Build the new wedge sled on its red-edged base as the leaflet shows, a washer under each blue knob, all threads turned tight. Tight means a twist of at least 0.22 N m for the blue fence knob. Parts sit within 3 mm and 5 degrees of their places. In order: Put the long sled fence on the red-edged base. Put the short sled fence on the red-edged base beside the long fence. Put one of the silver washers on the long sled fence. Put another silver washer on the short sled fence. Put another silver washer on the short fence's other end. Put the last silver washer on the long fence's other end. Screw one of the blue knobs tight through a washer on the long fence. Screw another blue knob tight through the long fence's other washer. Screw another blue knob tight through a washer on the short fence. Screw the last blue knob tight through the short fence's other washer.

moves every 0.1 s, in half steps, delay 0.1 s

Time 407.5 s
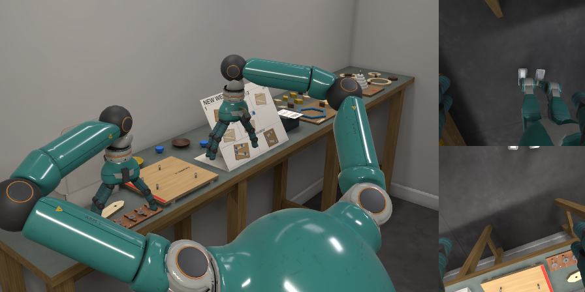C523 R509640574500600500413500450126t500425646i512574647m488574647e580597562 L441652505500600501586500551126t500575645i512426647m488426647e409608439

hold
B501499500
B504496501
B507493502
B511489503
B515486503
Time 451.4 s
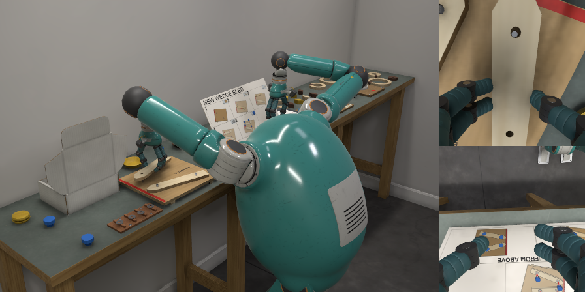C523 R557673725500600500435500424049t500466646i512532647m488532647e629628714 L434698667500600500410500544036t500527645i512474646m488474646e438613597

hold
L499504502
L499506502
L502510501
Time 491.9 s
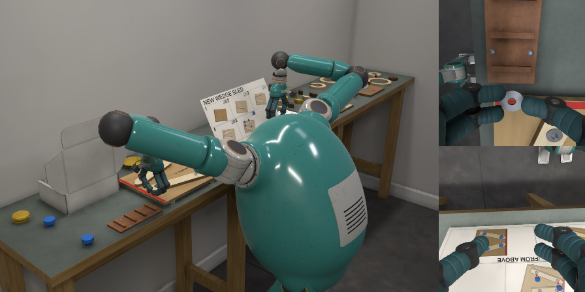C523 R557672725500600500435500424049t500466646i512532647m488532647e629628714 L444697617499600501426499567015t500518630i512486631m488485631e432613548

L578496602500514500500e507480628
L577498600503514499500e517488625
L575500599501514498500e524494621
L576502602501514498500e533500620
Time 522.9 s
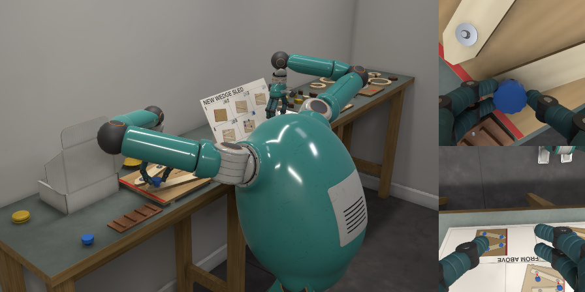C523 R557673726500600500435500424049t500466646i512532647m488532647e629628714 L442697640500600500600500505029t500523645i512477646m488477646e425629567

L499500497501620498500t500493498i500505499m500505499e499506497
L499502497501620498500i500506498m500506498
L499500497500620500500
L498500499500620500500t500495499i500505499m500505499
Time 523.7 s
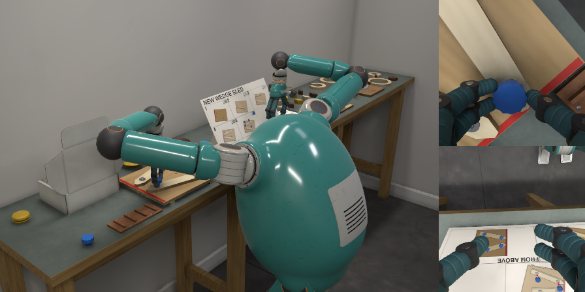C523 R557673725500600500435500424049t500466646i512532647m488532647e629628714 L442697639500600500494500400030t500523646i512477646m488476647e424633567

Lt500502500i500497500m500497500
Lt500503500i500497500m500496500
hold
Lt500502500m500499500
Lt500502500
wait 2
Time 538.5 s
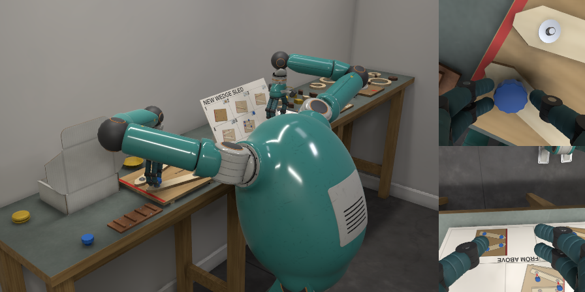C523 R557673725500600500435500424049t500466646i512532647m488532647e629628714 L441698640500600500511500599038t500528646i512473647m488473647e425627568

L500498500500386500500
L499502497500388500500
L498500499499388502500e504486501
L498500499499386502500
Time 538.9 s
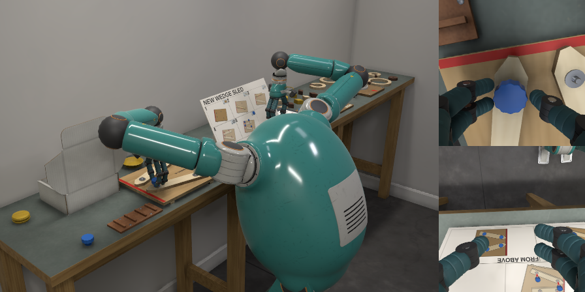C523 R557673725500600500435500424049t500466646i512532647m488532647e629628714 L441698640500600500433500574038t500528646i512473647m488473647e426625568

L500498500500386500500t500494500i500505500m500505500
L501500498500388500500e504488501
L499500497500402500500t500494500i500505500m500505500
L499500497500444500500i500501500m500500499
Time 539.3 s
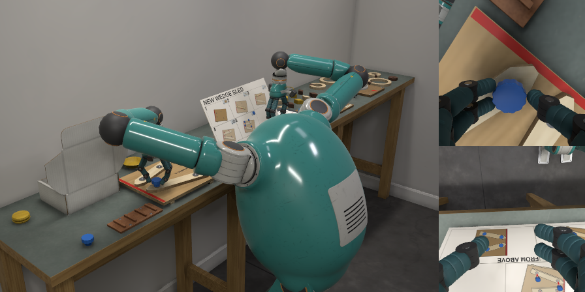C523 R557673725500600500435500424049t500466646i512532647m488532647e629628714 L441698639500600500400500499031t500524646i512476647m488475647e427622568

Lt500492497i500506498m500506498
Lt500484494i500513496m500514496
Lt500476489i500520493m500521493
hold
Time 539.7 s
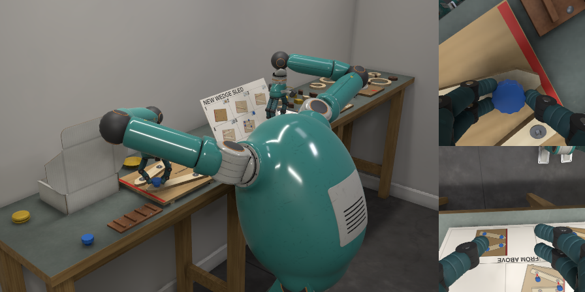C523 R557673726500600500435500424049t500466646i512532647m488532647e629628714 L441698639500600500403500474028t500521645i512476647m488475646e427622568

Lt500477489i500520492m500521493
L499500502500510500500t500477490i500520493
L499506502500544500500
L499510502500576500500
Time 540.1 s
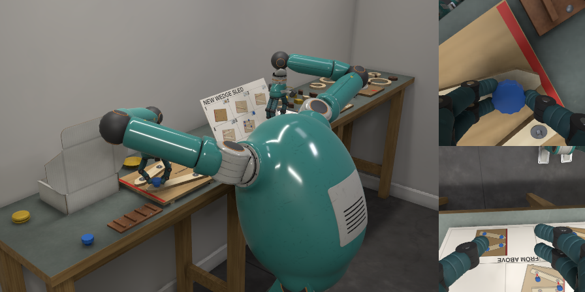C523 R557673725500600500435500424049t500466646i512532647m488532647e629628714 L441698639500600500403500477027t500521645i512477646m488476646e427622568

L497516501500590500500
L497518501500592500500
L498516499498592499500
L498516499498592499500
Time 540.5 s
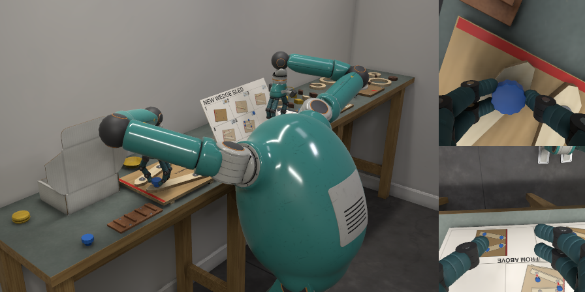C523 R558673725499600500435500424049t500466646i512532647m488532647e629628714 L441698640500600501407500537026t500521645i512477646m488476646e426625568

L498516499500592500500
L498516499500592500500
L498516499500592500500
L498516499500594500500
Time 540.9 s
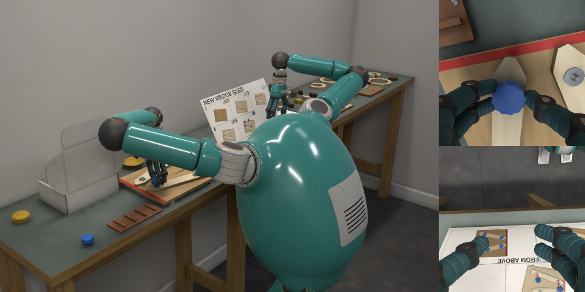C523 R558673725500600500435500424049t500466646i512532647m488532647e629628714 L441698640500600501451499587026t500521645i512478646m488476646e425627568

L498516499500592500500
L498516499499592502500
L498516499500592500500
L496518501498594499500
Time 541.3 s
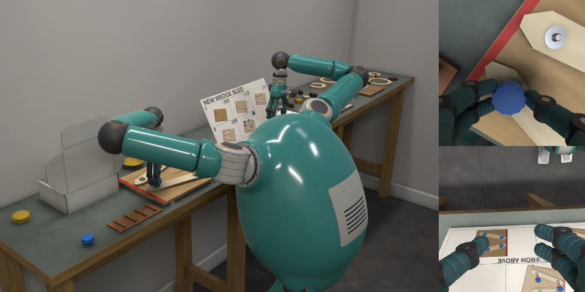C523 R558673725500600500435500424049t500466646i512532647m488532647e629628714 L441698640500600501517499599026t500521645i512478646m488476646e425630568

L496516501500592500500i500519494m500519494
L496516501500580500500
L496516501500564500500
L496516501500556500500
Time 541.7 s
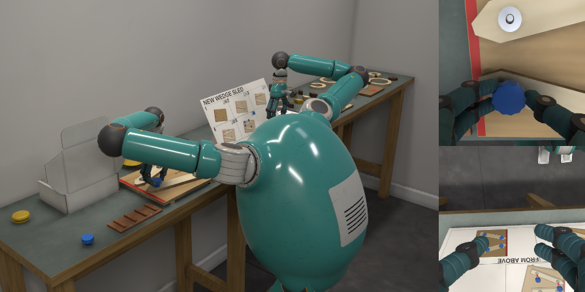C523 R558673725499600500435500424049t500466646i512532647m488532647e629628714 L442698640500600500573500568027t500521645i512478646m488477646e424632568

L496516501500556500500
L496516501500556500500
L496516501499554497500
L495516502499554497500
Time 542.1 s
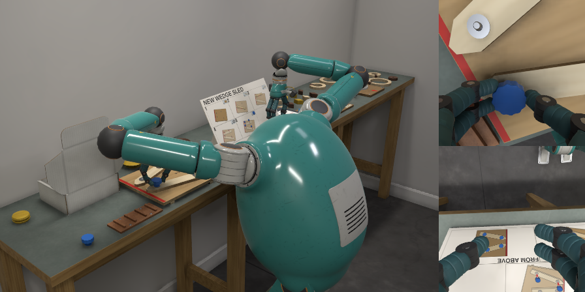C523 R558673725499600500435500424049t500466646i512532647m488532647e629628714 L442698640499600501594500533027t500521645i512478646m488477646e424633568

L495516502500554500500
L497516501500554500500
L497516501500554500500
L497516503500556500500
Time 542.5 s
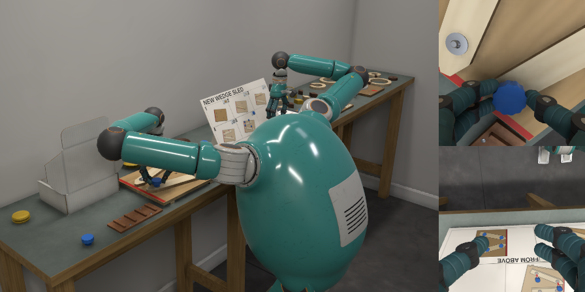C523 R558673725499600500435500424049t500466646i512532647m488532647e629628714 L442698640500600500600500495027t500521645i512478646m488477646e424634568

L497516503500554500500
L497514503498554499500
L497514503498556499500
L497516503501556498500
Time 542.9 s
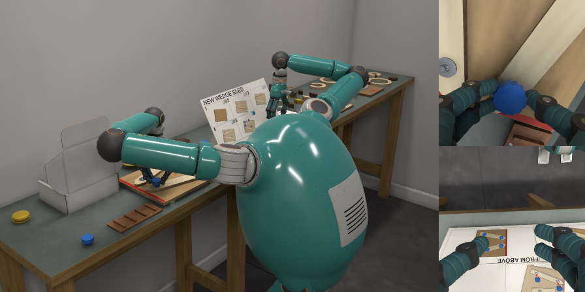C523 R558673725499600500435500424049t500466646i512532647m488532647e629628714 L442698640500600500590500456026t500522645i512479646m488477646e424635568

L497516501501554498500
L497516501500542500500
L499516504500530500500
L499516504500522500500
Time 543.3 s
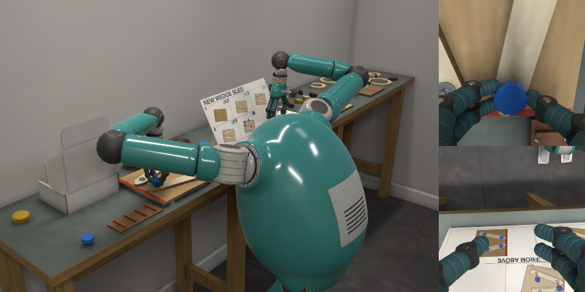C523 R558672725499600500435500424049t500466646i512532647m488532647e629628714 L442698639500600500569500428026t500522645i512479646m488478645e423636567

L499516502500522500500
L497502501500494500500
hold
hold
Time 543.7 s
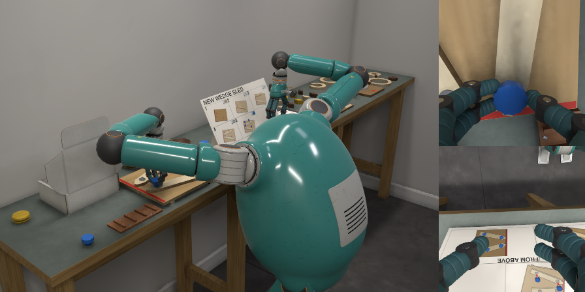C523 R557673725500600500435500424049t500466646i512532647m488532647e629628714 L442698639500600500563500423027t500522645i512479646m488478646e423637567

hold
hold
Lt500485495i500511497m500512497
L500504500498500499500t500497500i500502500m500502500
Lt500501500i500499500m500499500
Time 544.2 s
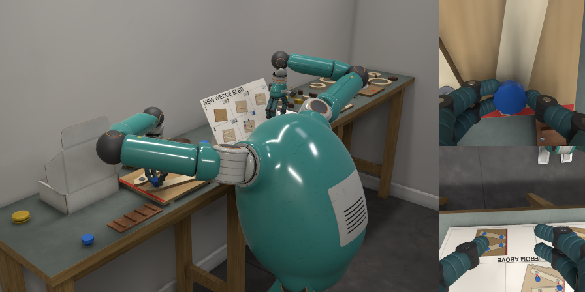C523 R557672725499600500435500424049t500466646i512532647m488532647e629628714 L442698640500600501565501424027t500522645i512479646m488477646e423637567

Lt500502500i500498500m500498500
Lt500503500i500497500m500497500
Lt500505500i500494500m500495500
Lt500505500i500494500m500495500
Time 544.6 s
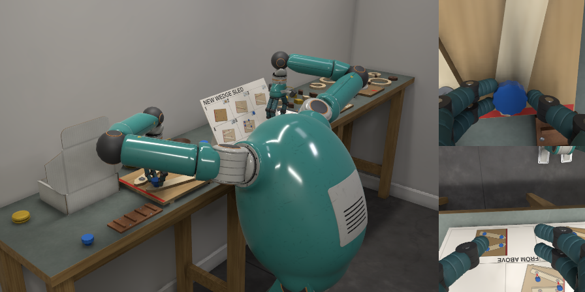C523 R557673725500600500435500424049t500466646i512532647m488532647e629628714 L442698640500600500565500424032t500525645i512476647m488475646e423637567

Li500496500m500498500
hold
L500492500
L500480500
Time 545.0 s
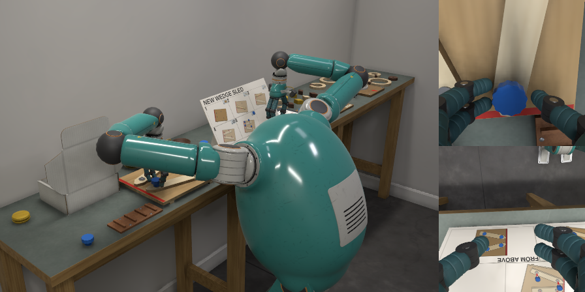C523 R557673725500600500435500424049t500466646i512532647m488532647e629628714 L442699640500600500565500424042t500530646i512471647m488471646e423637567

L498466495500494500500t500501500m500499500
L492456487500482500500
L481464470500458500500
L470482449500432500500
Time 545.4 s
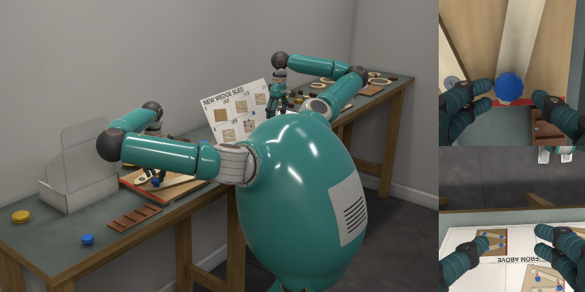C523 R557673726500600500435500424049t500466646i512532647m488532647e629628714 L441692638500600500570500428042t500530646i512471647m488471646e424634566

L464498434500414500500e508486424
L459506426500404500500e514484420
L458508423498400499500
L459508424498400499500
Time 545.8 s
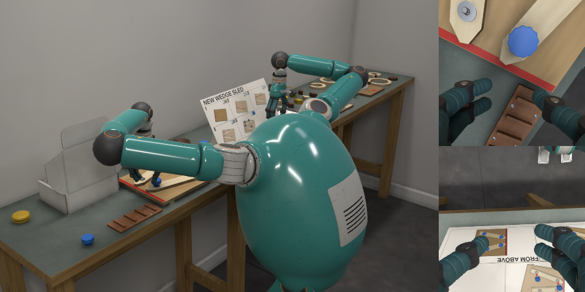C523 R557673725499600500435500424049t500466646i512532647m488532647e629628714 L433690625500600501598500480043t500531646i512471647m488470646e426630550

L458510423498400499500
L457508425500400500500
L458508423499398502500
L459508424497400501500
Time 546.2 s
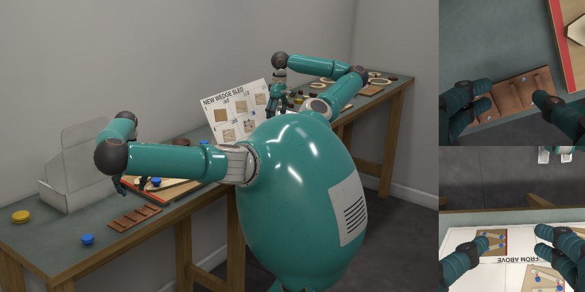C523 R557673725500600500435500424049t500466646i512532647m488532647e629628714 L424692608501600501585499553043t500531646i512471647m488470646e431629534

L458508423498398499500
L457508425500400500500
L457508425499400502500
L457508425497400501500
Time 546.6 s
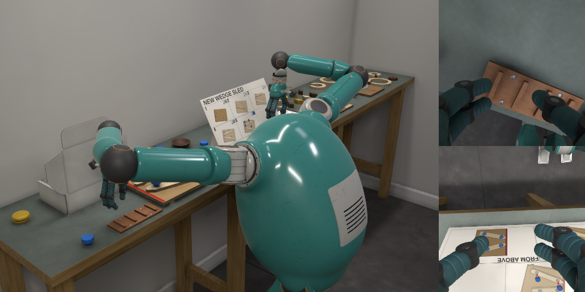C523 R557673725500600500435500424049t500466646i512532647m488532647e629628714 L415693592501600501525499597043t500531646i512471647m488470646e438628521

L457508425497400501500
L458508423499398502500
L460508428500404500500
L464506434500414500500
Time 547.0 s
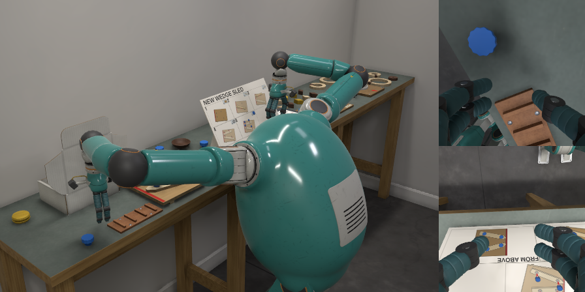C523 R557673726500600500435500424049t500466646i512532647m488532647e629628714 L405695575500600500452500588043t500531646i512471647m488470646e445626512

L471504449498434499500
L482504468497456501500
L491502484499476502500
L496500492
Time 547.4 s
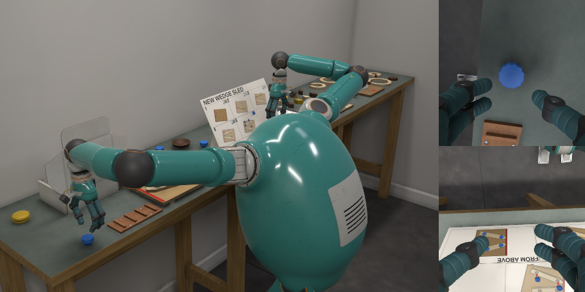C523 R557673725500600500435500424049t500466646i512532647m488532647e629628714 L399696564500600500415500553043t500531646i512471647m488470646e448625509

hold
hold
hold
L499510502
